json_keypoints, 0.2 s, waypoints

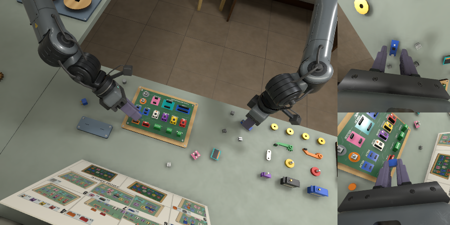R 320 -84 73, 8 69 -72, 70 47 53, 18. L 201 299 41, 0 0 -100, 87 -49 0, 33. Base. Camera 595 62 703, -45 -6 -89, -29 95 8
{"right": {"points": [310.0, -166.7, 159.1, 306.4, -92.7, 62.9, 332.9, -74.8, 83.1]}, "left": {"points": [201.0, 298.5, 161.1, 224.2, 285.7, 41.1, 178.0, 311.6, 41.1]}, "base": [0.0, 0.0, 0.000]}

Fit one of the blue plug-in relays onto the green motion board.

{"right": {"points": [293.9, -165.4, 157.2, 290.8, -83.9, 68.6, 308.8, -78.5, 75.2]}, "left": {"points": [201.0, 298.1, 161.2, 224.3, 285.4, 41.3, 178.2, 311.4, 41.2]}, "base": [-0.1, 0.2, 0.000]}
